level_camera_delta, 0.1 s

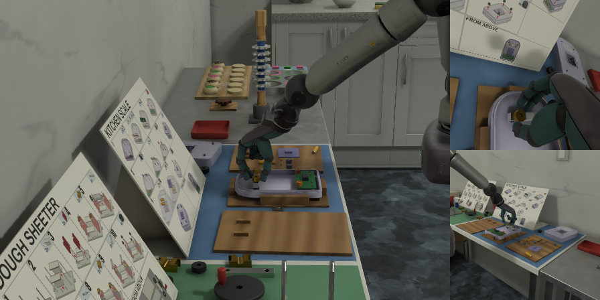R 58 584 1508, 1 100 0, -83 1 55, 24, tips 15 28 125, 24 66 126, 6 66 125, -10 40 66, -21 39 60. Base. Camera 641, -1 33 94, 100 2 0

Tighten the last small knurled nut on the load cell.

R500499499500496501501t500500500i500500500m500501500r500500500l500500500 B500500500
